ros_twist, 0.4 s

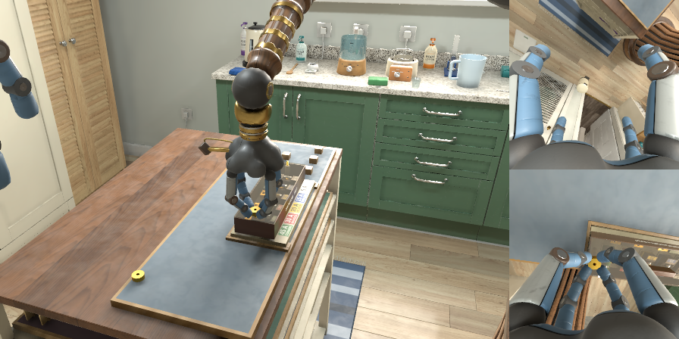R 522 -41 107, 0 0 -100, -43 -90 0, 22, tips 0 -20 178, 21 0 178, 0 21 178, -20 0 178. L 522 554 510, 0 0 -100, 0 -100 0, 195, tips 0 110 179, 110 0 179, 0 -110 179, -110 0 179. Base. Camera 92 719 664, 44 -77 -46, -87 -48 -2

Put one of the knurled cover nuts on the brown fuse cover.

right_twist: {linear: {x: -0.001, y: 0.000, z: -0.003}, angular: {x: 0.00, y: 0.00, z: -0.23}}
right_gripper: {position: 0.007}
right_thumb: {thumb_x: 0.000, thumb_y: 0.000, thumb_z: 0.000}
right_index: {index_x: 0.000, index_y: 0.000, index_z: 0.000}
right_middle: {middle_x: 0.000, middle_y: 0.000, middle_z: 0.000}
right_ring: {ring_x: 0.000, ring_y: 0.000, ring_z: 0.000}
left_twist: {linear: {x: 0.000, y: 0.000, z: 0.000}, angular: {x: 0.00, y: 0.00, z: 0.00}}
left_gripper: {position: 0.195}
left_thumb: {thumb_x: 0.000, thumb_y: 0.000, thumb_z: 0.000}
left_index: {index_x: 0.000, index_y: 0.000, index_z: 0.000}
left_middle: {middle_x: 0.000, middle_y: 0.000, middle_z: 0.000}
left_ring: {ring_x: 0.000, ring_y: 0.000, ring_z: 0.000}
cmd_vel: {linear: {x: 0.000, y: 0.000}, angular: {z: 0.000}}
